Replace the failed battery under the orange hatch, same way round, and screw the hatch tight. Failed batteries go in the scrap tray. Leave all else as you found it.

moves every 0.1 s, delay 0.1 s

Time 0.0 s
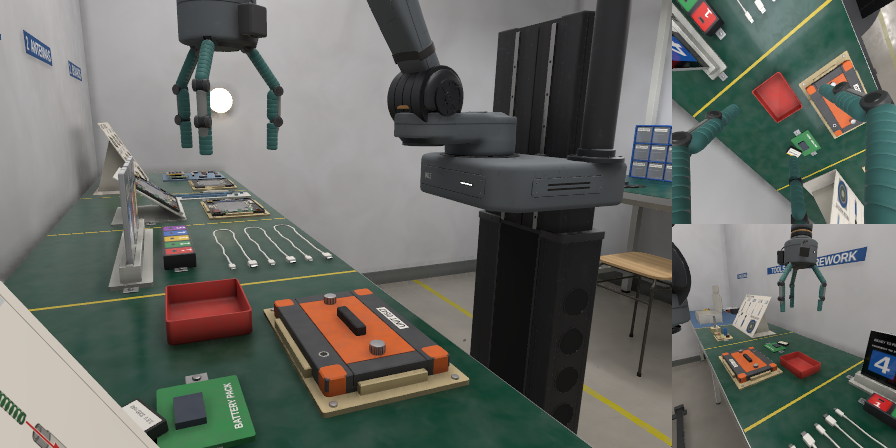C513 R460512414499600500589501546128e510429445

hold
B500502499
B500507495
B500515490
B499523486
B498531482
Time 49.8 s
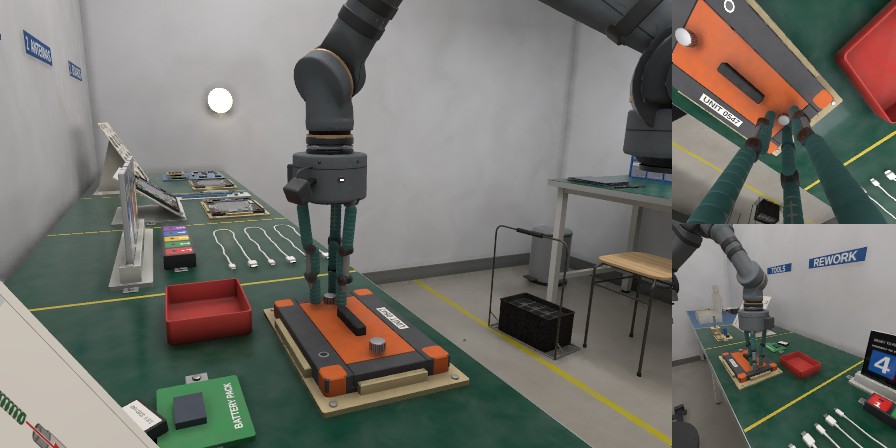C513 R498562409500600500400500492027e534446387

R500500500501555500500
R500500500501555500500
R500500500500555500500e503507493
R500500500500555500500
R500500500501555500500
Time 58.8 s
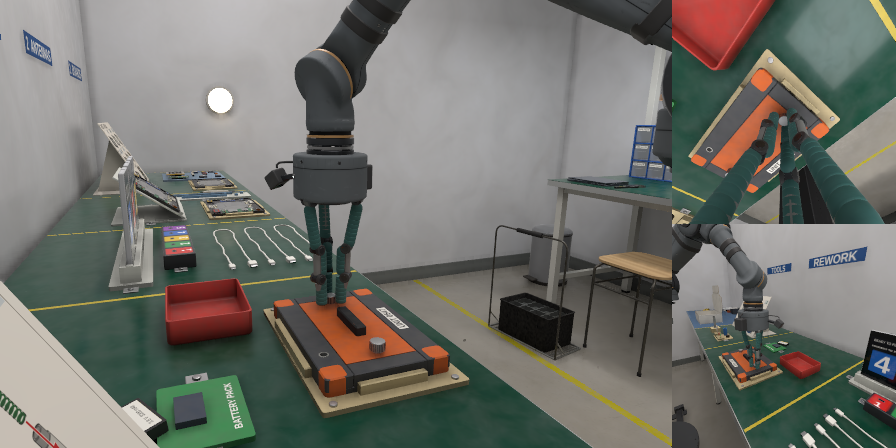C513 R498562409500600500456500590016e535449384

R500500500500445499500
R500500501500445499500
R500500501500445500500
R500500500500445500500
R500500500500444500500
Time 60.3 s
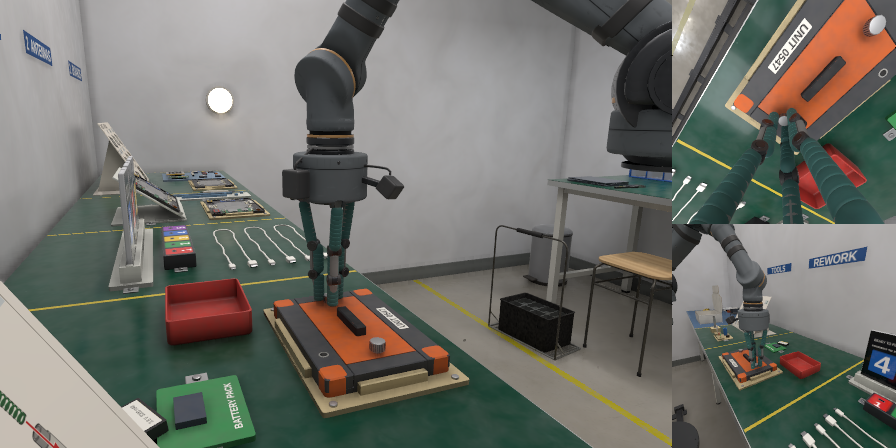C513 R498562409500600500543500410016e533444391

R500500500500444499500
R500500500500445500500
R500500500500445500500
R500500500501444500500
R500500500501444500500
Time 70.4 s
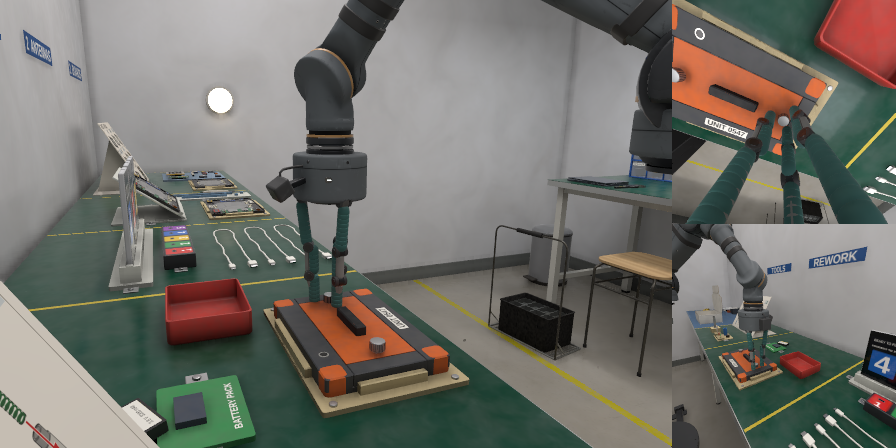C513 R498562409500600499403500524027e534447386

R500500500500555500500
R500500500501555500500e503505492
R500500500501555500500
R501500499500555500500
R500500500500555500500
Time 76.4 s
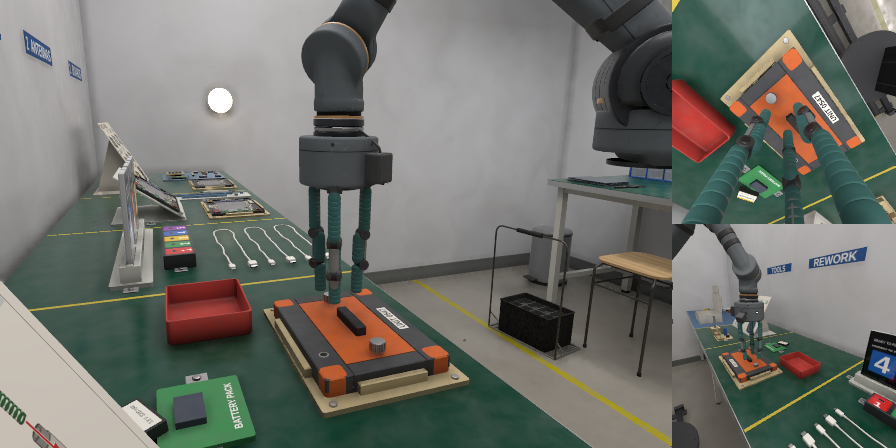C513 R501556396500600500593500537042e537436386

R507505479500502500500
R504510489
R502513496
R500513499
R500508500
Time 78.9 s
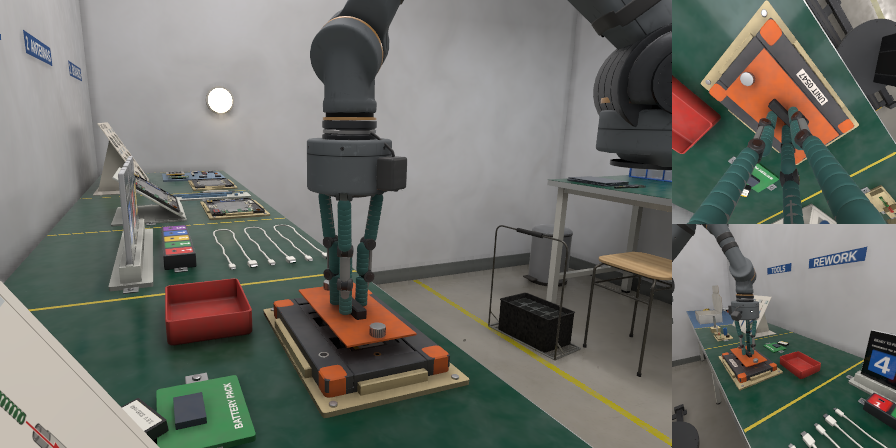C513 R504556390500600500593500536022e538435381

hold
hold
hold
R498499508499508500500
R496498516499515500500
R496497521500518500500
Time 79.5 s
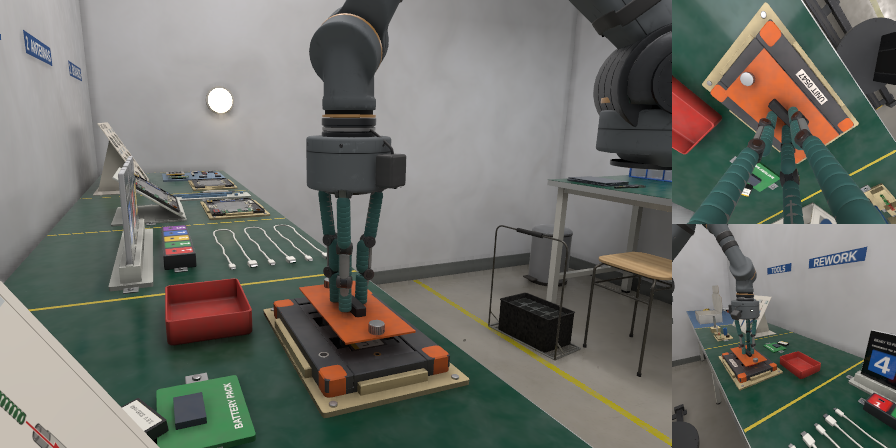C513 R503555392500600499596500528022e538435384

R496497521501518499500
R495497521501518500500
R495498521500518500500
R495498522500519500500
R495499522500519500500
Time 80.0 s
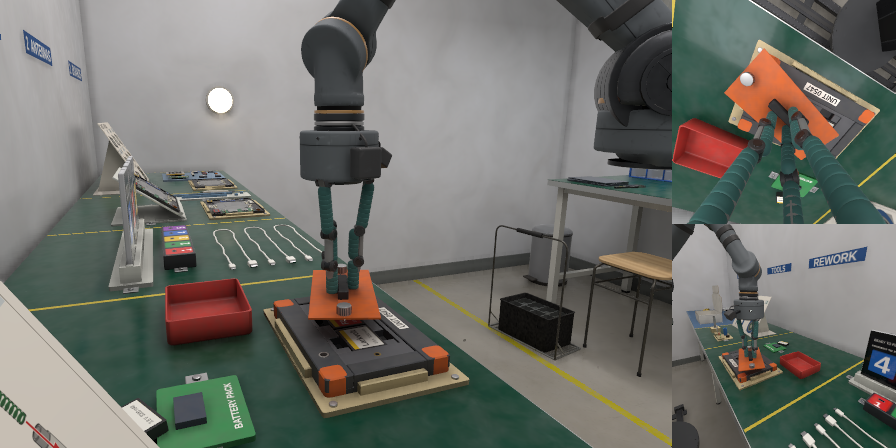C513 R500554404501600499600499494022e538437390

R495500522501519500500
R495500522501518500500
R495500522500518500500e497507509
R496500523500518501500
R495501522501518500500
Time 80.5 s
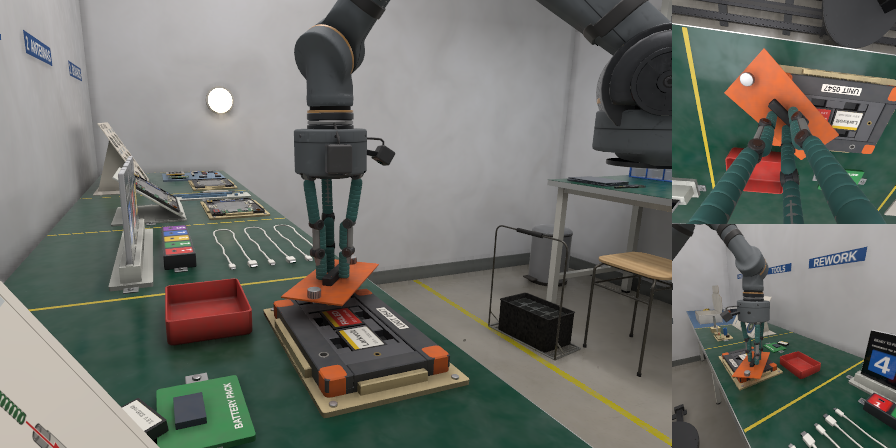C513 R498554416501600499591499459022e536441397

R495501523501518500500
R495501523500519500500
R495500523500519500500
R495500523501518500500
R495501522501518501500
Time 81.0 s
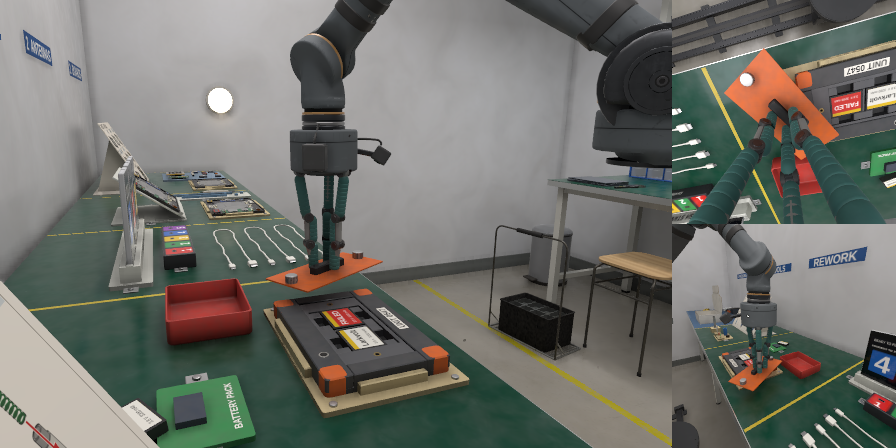C513 R495555429501600499571499430022e534446404

R495502522500519501500
R495504521500518500500
R496511517500516500500
R497518511501515500500
R499520505501511501500
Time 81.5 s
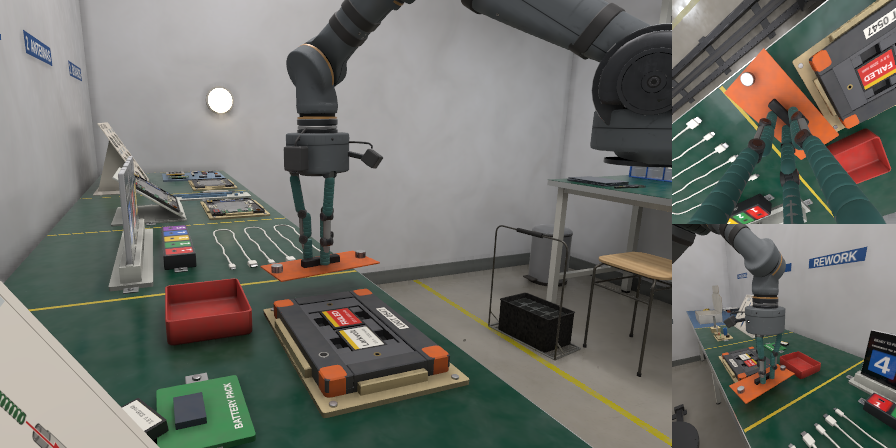C513 R493559440501600499544499410022e532454411

R499517501501507501500
R500512500
R500508500
R500506499
R500505499
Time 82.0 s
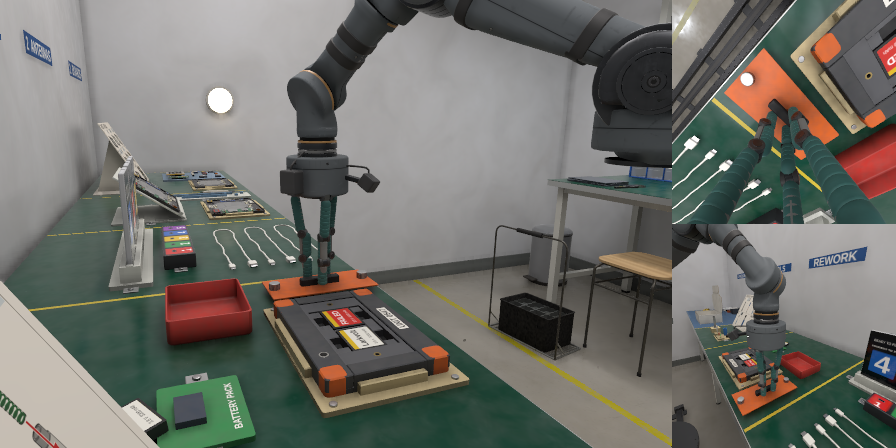C513 R493566440500600500535500406022e530457412

R500505500
R500504500
R500502500
R501501500499500499500
hold
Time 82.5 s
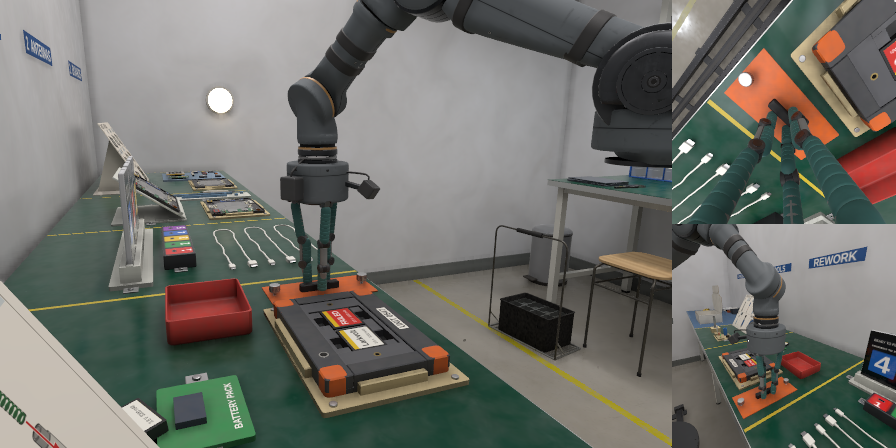C513 R493568440500600500535500407022e530458413

hold
R500500500500500500500
hold
hold
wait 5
R500500500500500500520
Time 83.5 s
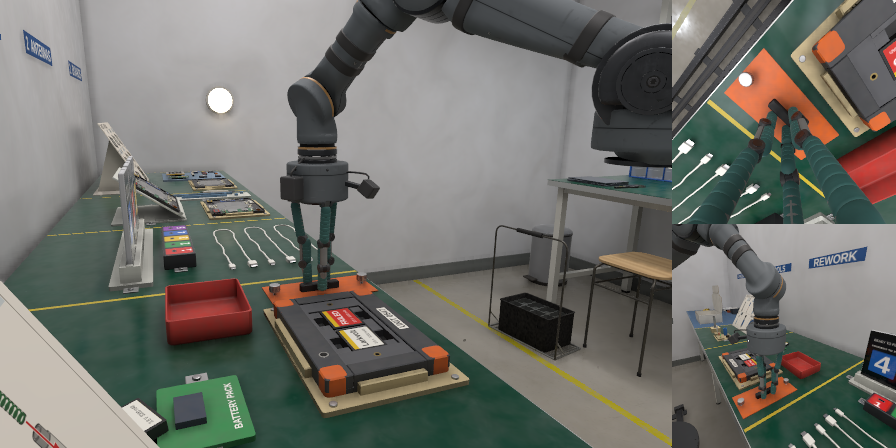C513 R493568440500600499536499407022e530458413

hold
hold
hold
hold
hold
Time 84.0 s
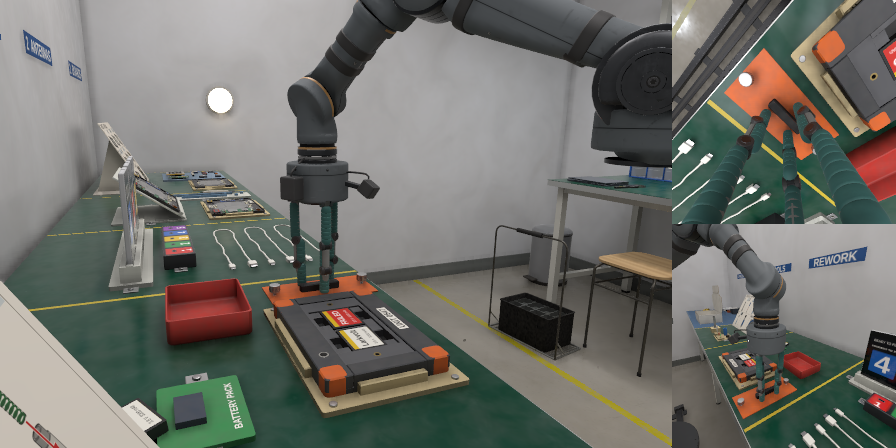C513 R493568440500600499536499407042e530458413

hold
R500494500500501500500
R501484499500502500511
R501478494499512503500
R502477487498527508500
R502478481497539511500
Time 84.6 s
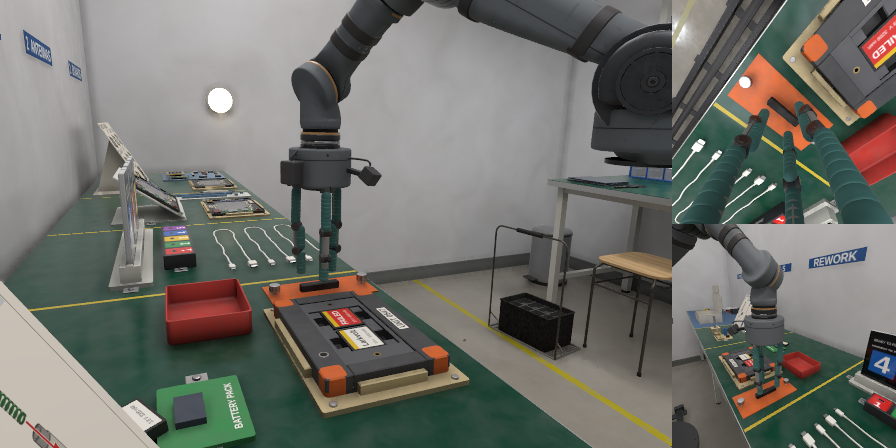C513 R493560438494600498516499401053e534450409

R503479479496547513500
R503480478496550514500
R504482479496550513500
R504484478495550513500
R503487479495549513500
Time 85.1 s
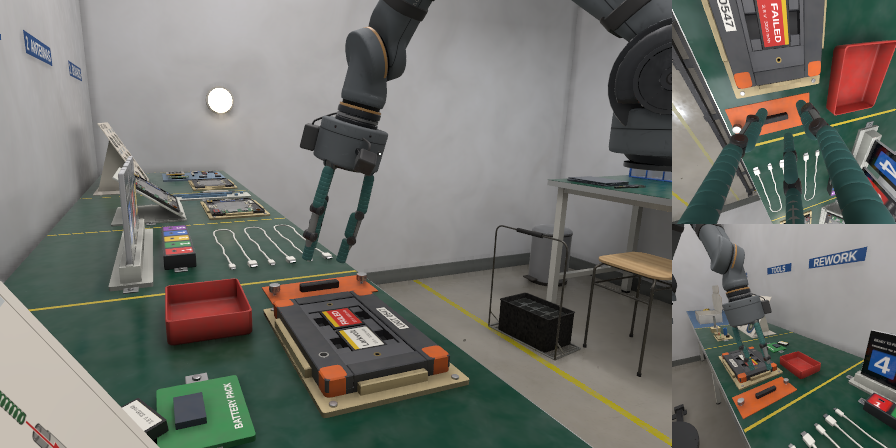C513 R495549426470595509432485429053e547436392

R504489479496548514500
R504492478496548514500
R505495477496548515500
R505499478498547516500
R507504476500546517500
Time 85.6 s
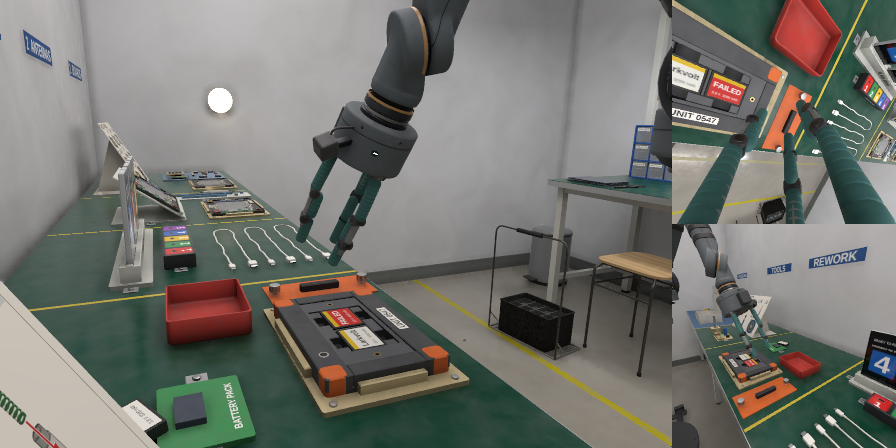C513 R497545414463586534410458509053e552432370

R508507475502545517500
R508509475504543520500e482520456
R507511476507540522500
R504511479508532522500
R503511483508524520500
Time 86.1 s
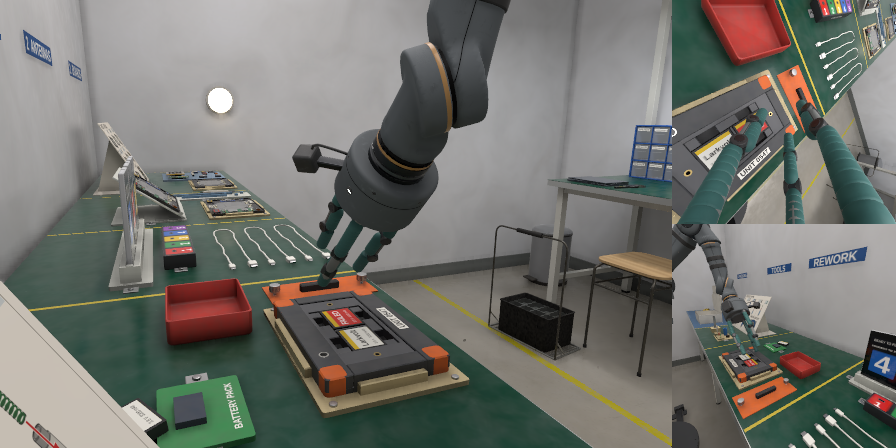C513 R501549402471569567461428557053e544443347

R502512490506515514500
R500512497503506506500
R499510500
R499507500
R499504499
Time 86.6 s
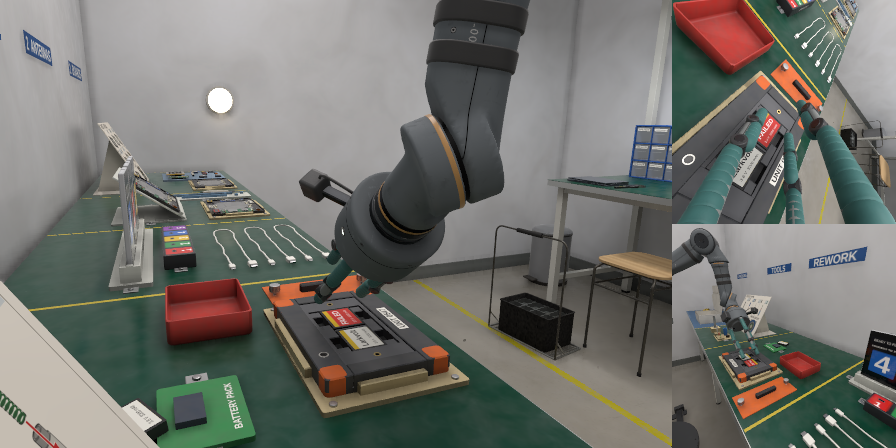C513 R502555399473561575478421557053e539453341

hold
hold
hold
R501505501
R502509501501501500500
R502510501
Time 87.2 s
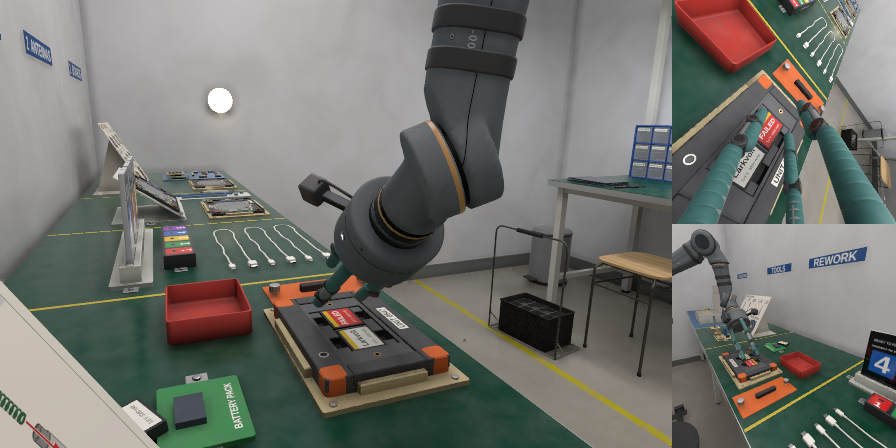C513 R502556399473561575478421557053e538455341

R501509500
R500508500
R500507500
R500507500
R500507500
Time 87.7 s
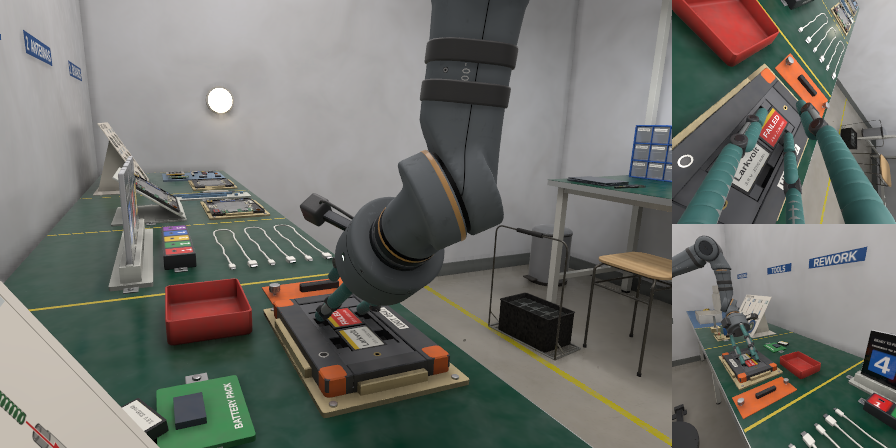C513 R502561399473560575478420556053e536459341

R500506501
hold
R501504501499500500496
hold
hold
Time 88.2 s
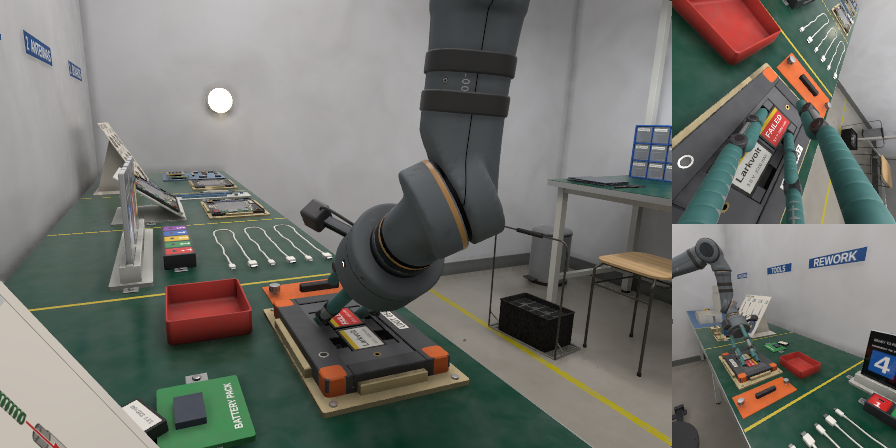C513 R502562399472560575479420556053e536460341

hold
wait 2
R501500501500500499494
R501496501
R500492501
R500488500
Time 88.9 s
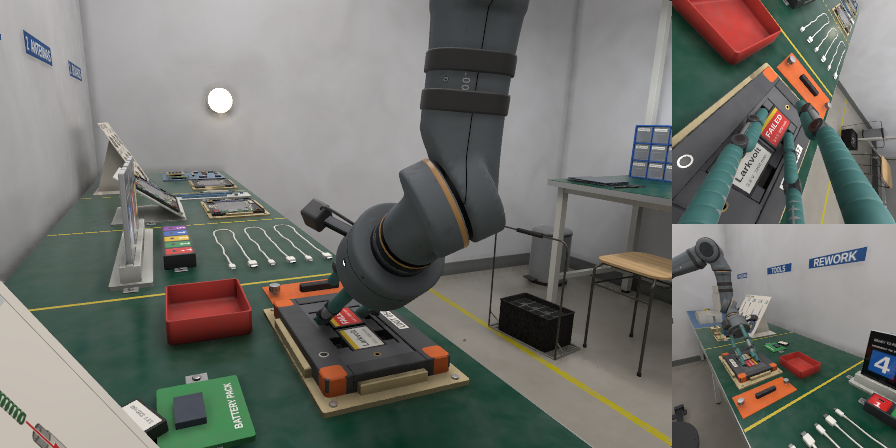C513 R502561399473560575478420556052e536458341

R499482500500500500504
R495477501500499500500
R480480505499495499500
R463485509498490500500
R453490512498487500500
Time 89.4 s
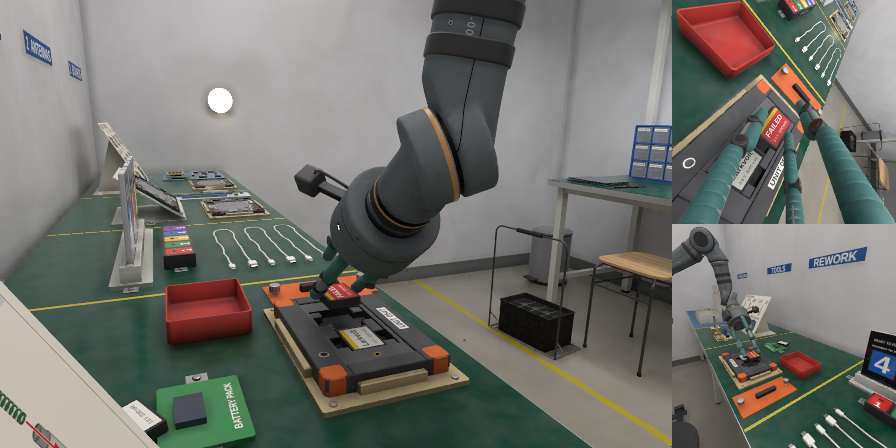C513 R496551401469561573475421556051e539450344

R449493512498485500500
R448495512499485501500
R448497512499485501500
R448500511500485502500
R449503511500485502500
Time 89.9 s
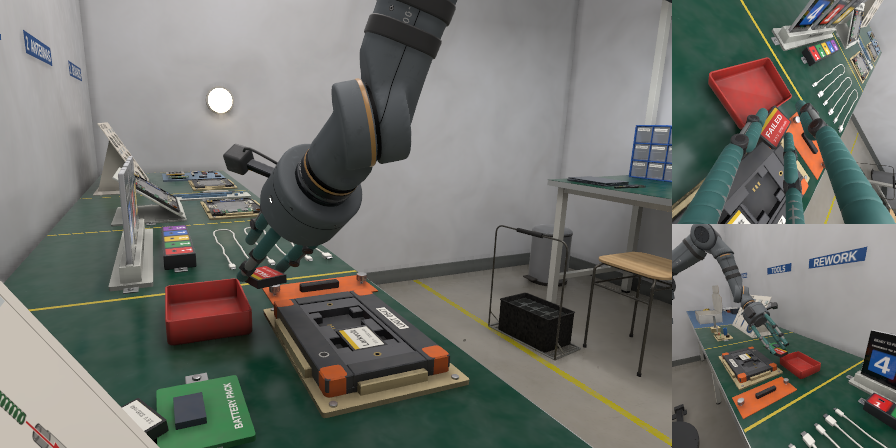C513 R469548408452563561461422549051e533452355

R452504510501485502500
R458505509501487502500
R471507506500491502500
R483509503500495502500
R493506500
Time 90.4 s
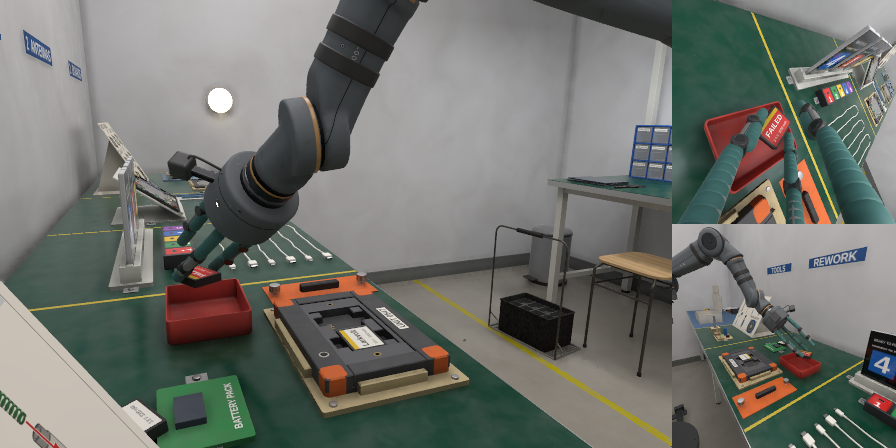C513 R448551413439561551454421539051e526460364

R498502499500499501500
hold
hold
R504507502498499500500
R507514504495499500500
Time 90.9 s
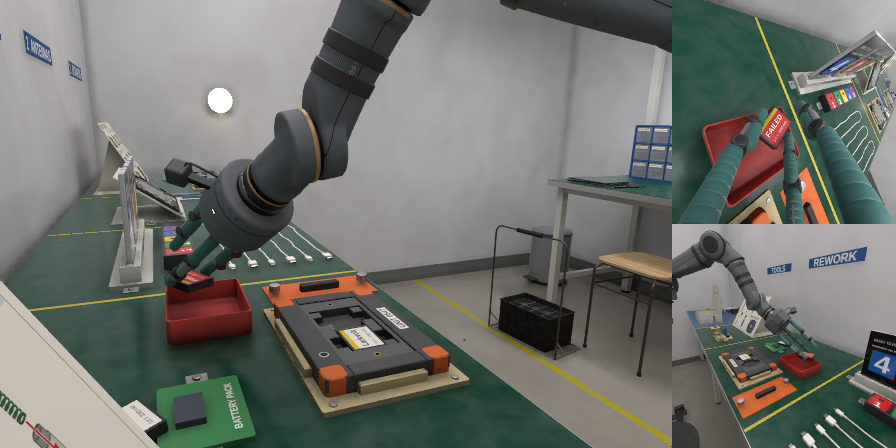C513 R446553413437560550454420539051e526461365

R505518503
R502518501
R500515500
R500510500
R500507500
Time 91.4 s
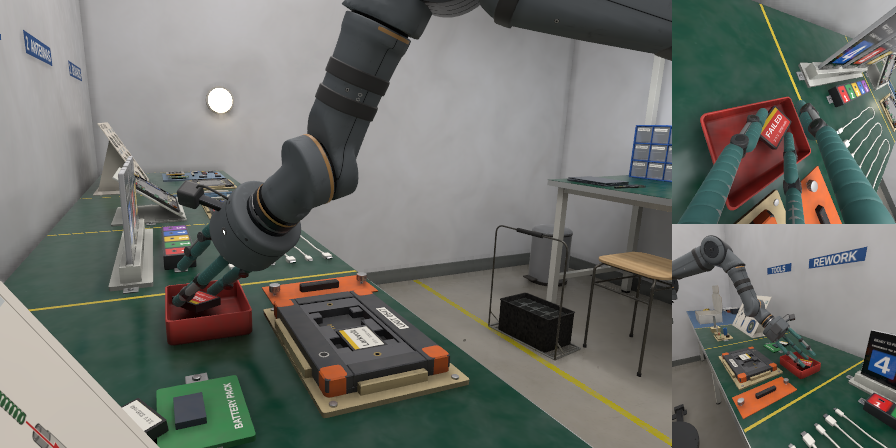C513 R448562414437562547454422542051e525466368

R500506500
hold
hold
hold
R501500500500500500510
R501500500500500500507
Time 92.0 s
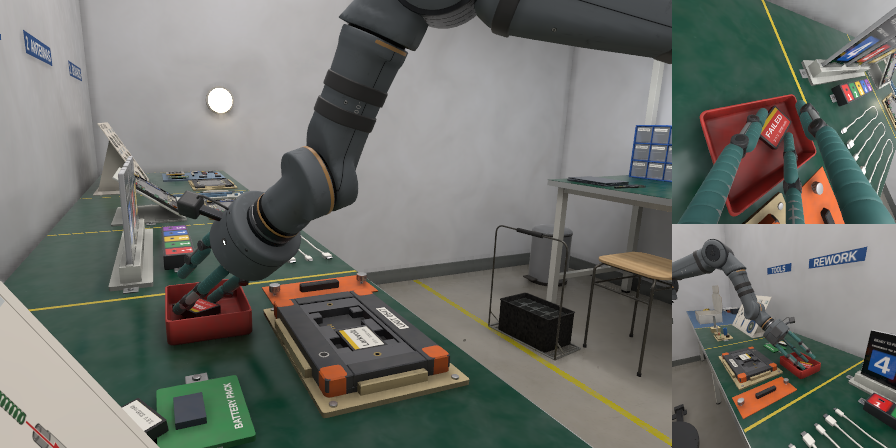C513 R448563414437562547454422542051e524467368

R500500500
hold
R500497500
R500491500
R500481499
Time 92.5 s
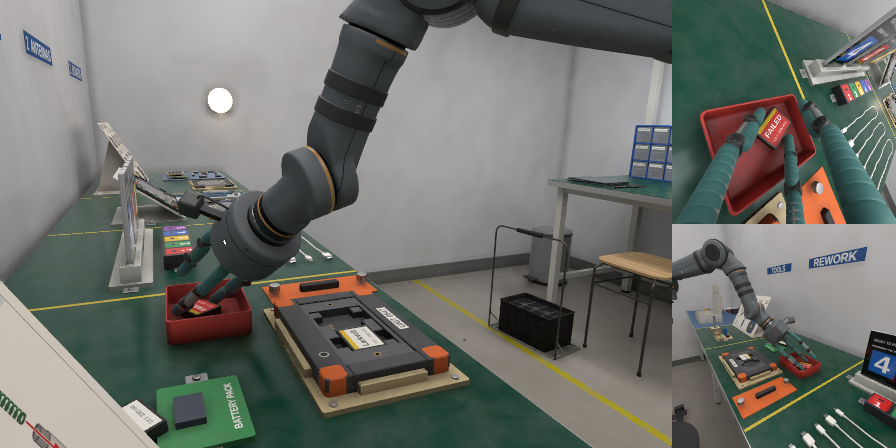C513 R448562414437562547454422541059e525466368

R500472497
R501471485499501499504
R502479466499502498500
R501487450499503497500
R501493443499504497500
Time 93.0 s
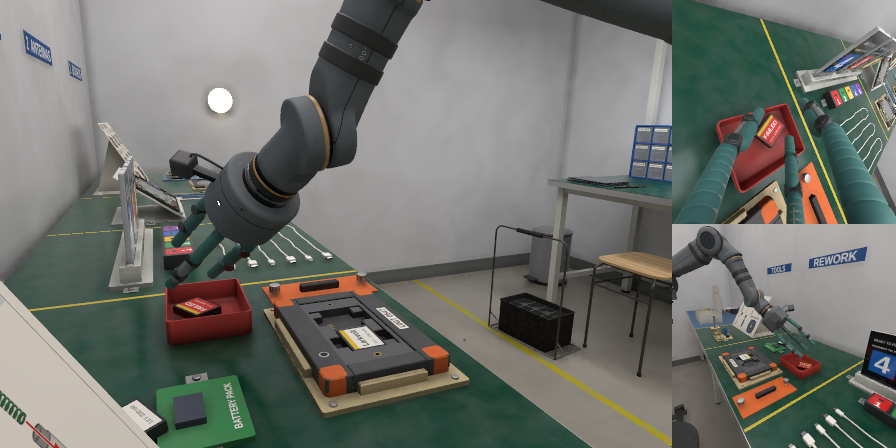C513 R449550404439564547453423544063e528455357

R502496443499504497500
R503498444499504496500
R503500443498504496500
R503503442498504497500
R502504444499504497500
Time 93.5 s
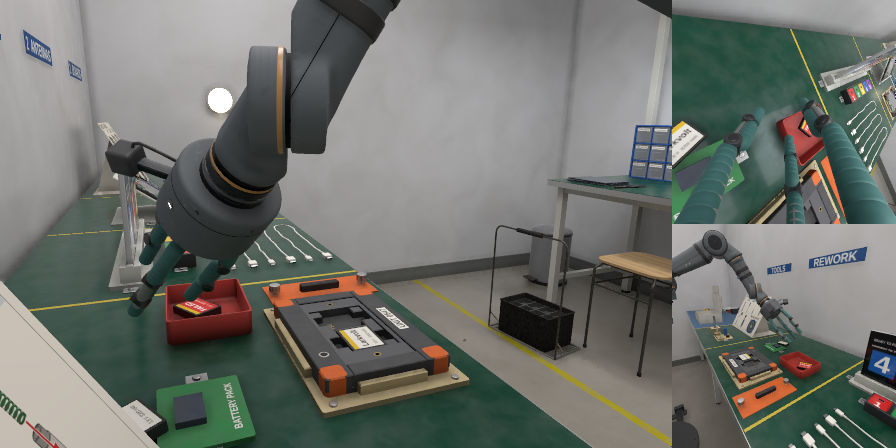C513 R450548373446568549452427549063e529453336

R502505446499504497500
R503507452499504497500
R502508462499503498500
R501510477499502499500
R501512491499501499500
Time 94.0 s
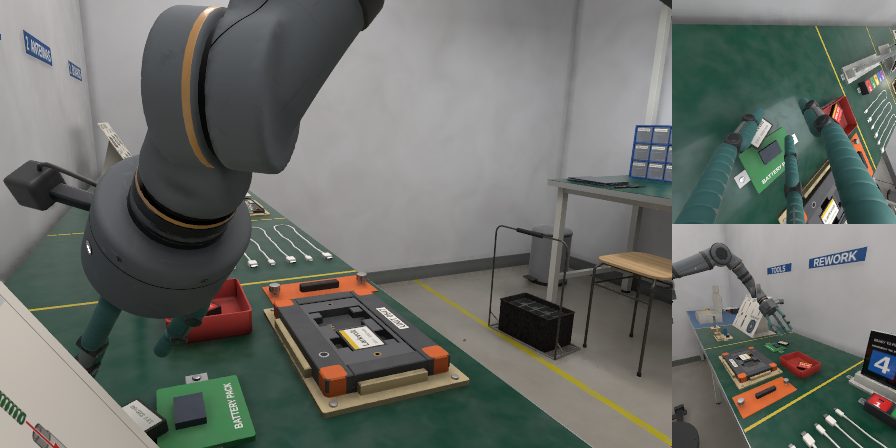C513 R451552347453572552452430553063e528460322

R500510499
R499507501
R500504500
hold
R500500500
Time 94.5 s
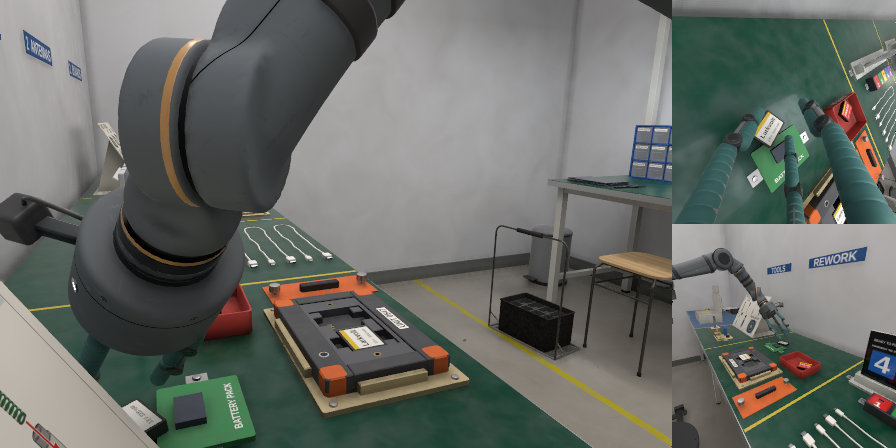C513 R451556346454572551452431554062e527463321

hold
hold
R501505501501496494500
R501509502503493489500
R500510502502495491500
R500510500501497495500
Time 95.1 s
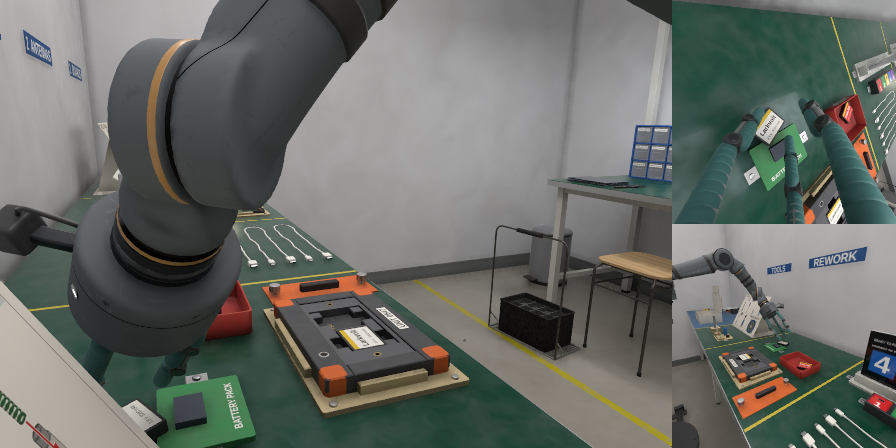C513 R451558347458575550442435549062e525464323

R501510500
R500509500
R500509501
R500509500
R500505500
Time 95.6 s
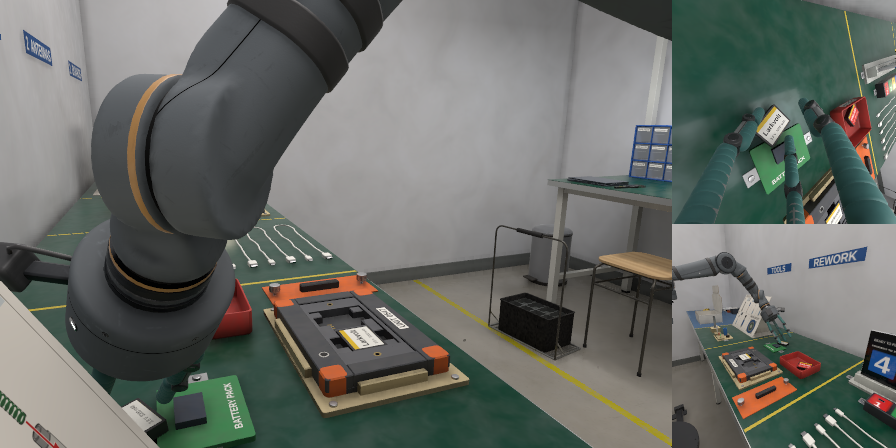C513 R451563347459576550439436547062e523468323

R500501499500500500500
R500500500
R500500500500500500487
hold
hold
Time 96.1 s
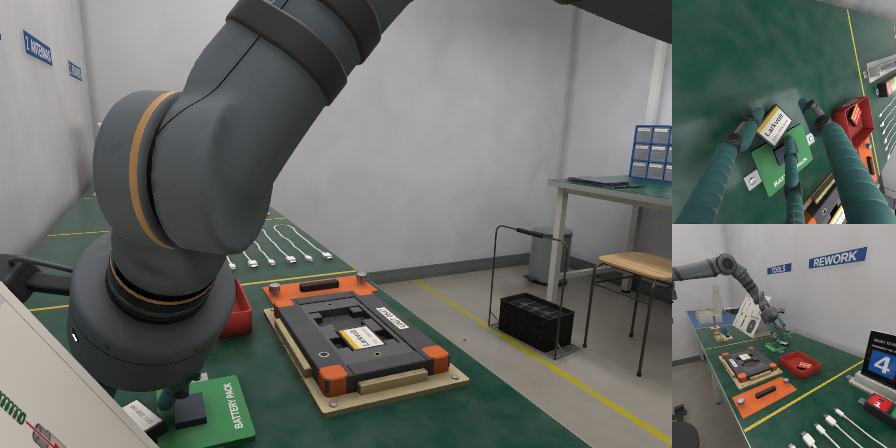C513 R451564347459576550439436547058e523468323

hold
hold
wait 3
R500496500500500500494
R500491500
R500485500
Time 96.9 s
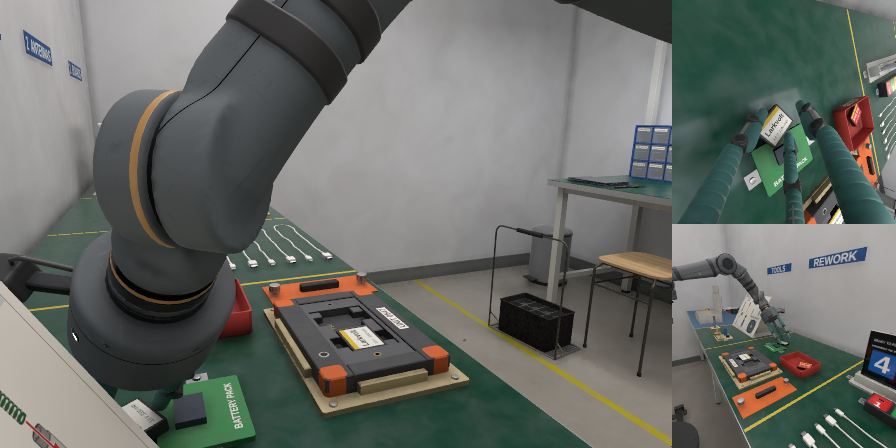C513 R451563347459576550439436547052e524467323

R502480502
R509475510500502500504
R517474519500505501500
R528481530500508501500
R536489538500510501500
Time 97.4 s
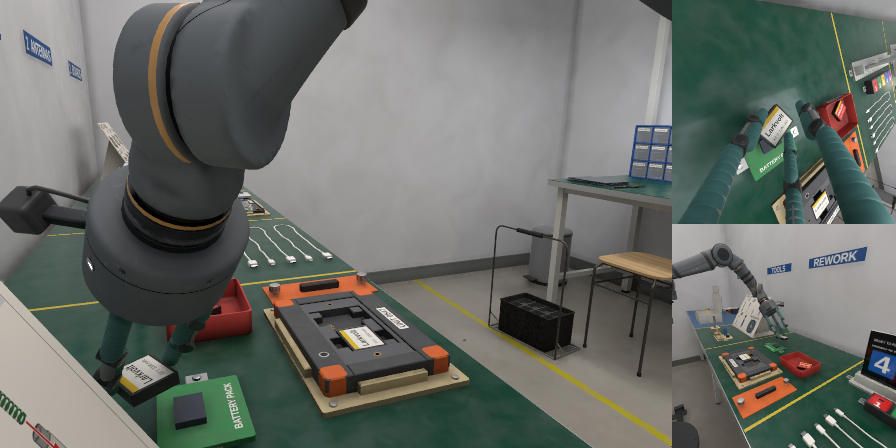C513 R456551352460576551442436550051e529454327

R539494542500511502500
R539496542500511502500
R540499542500511502500
R540501542501511502500
R539503542501511502500
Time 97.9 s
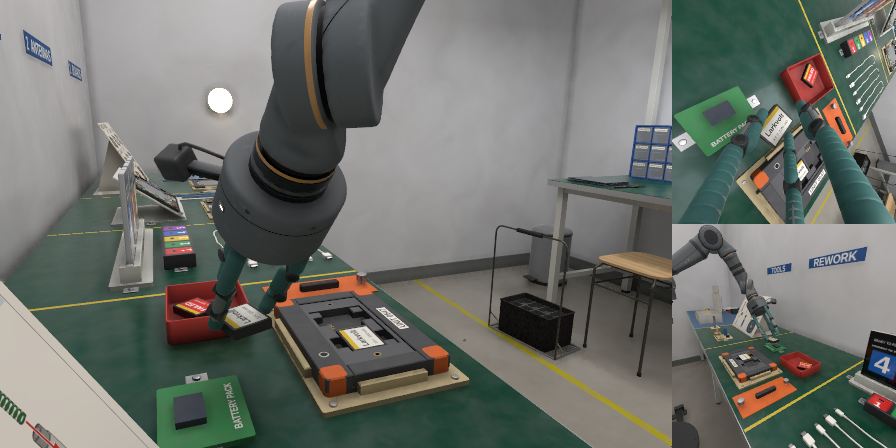C513 R478549375467575558456434561051e536444336

R539504541501511502500e507496517
R538506540501510502500e508499517
R536507538501510502500
R528509529501508502500
R518511520501505501500
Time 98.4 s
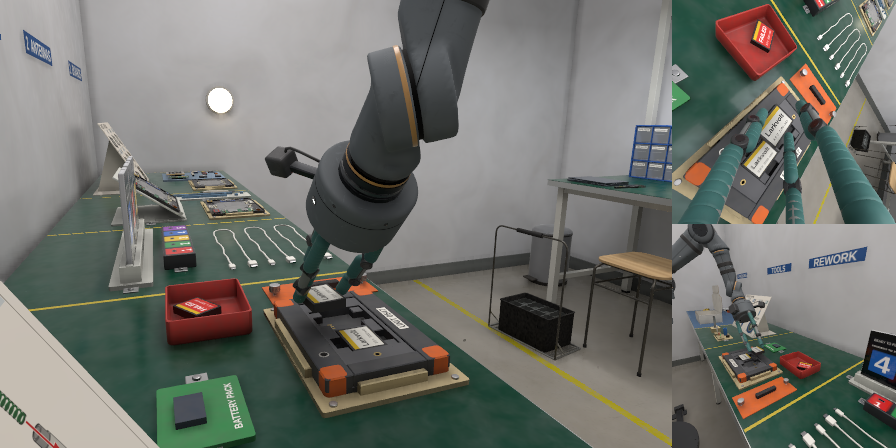C513 R498551396475573564471431567051e539444346

R509511510
R503511503500501500500
R501508500
R500505500
R500502500
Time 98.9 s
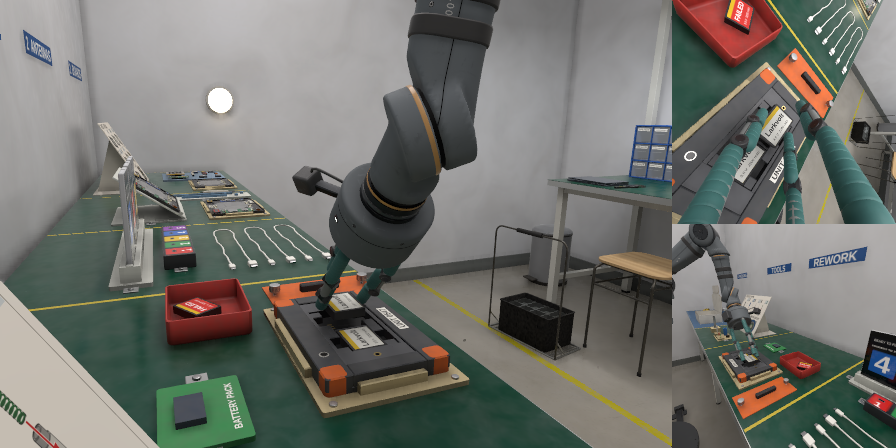C513 R502557400477572565474431567051e537448348

R500501500
hold
hold
hold
R500501499499500501500
R501502499499500502500
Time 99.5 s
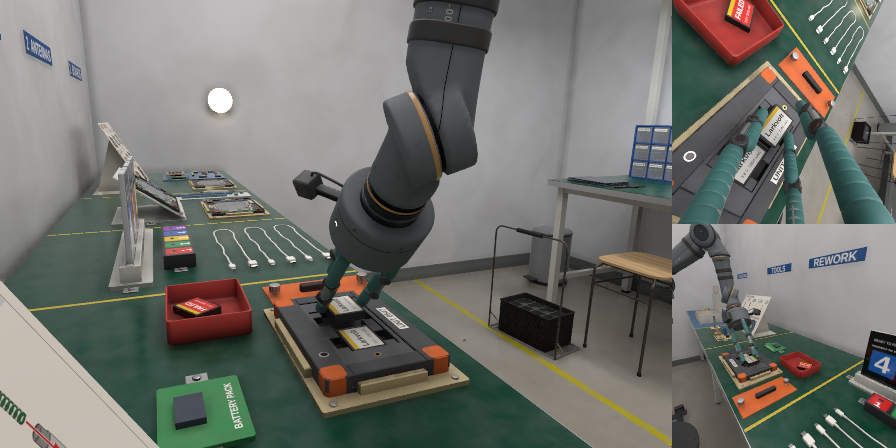C513 R502558400476572565474431568051e537448348

R501504499
R500505499
R500506500
R500506500
R500505500
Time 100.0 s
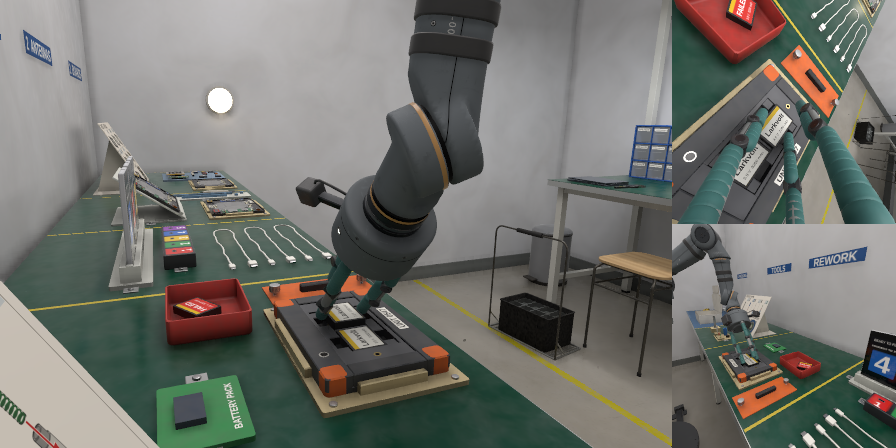C513 R502560400475572565475431568051e536450348

R500503500
hold
R500500500
hold
R500500500499500500510
R500500500500500500505
hold
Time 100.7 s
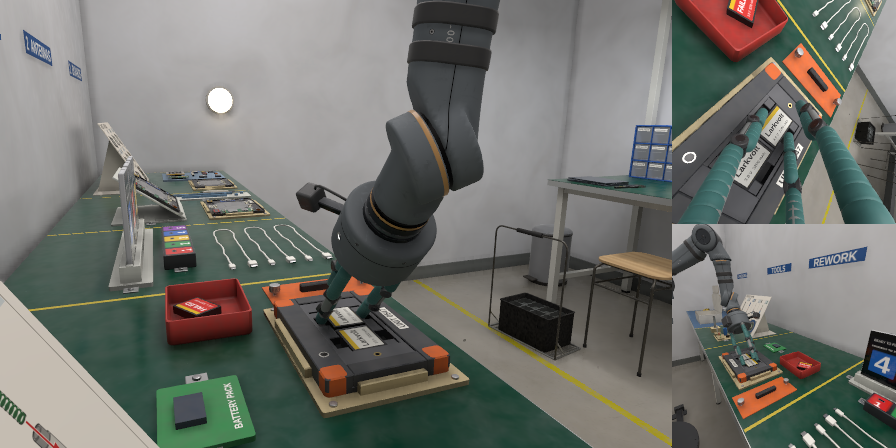C513 R502561400475573564475431568053e535451349

hold
hold
R500493500
R500485500
R500476503499496498500
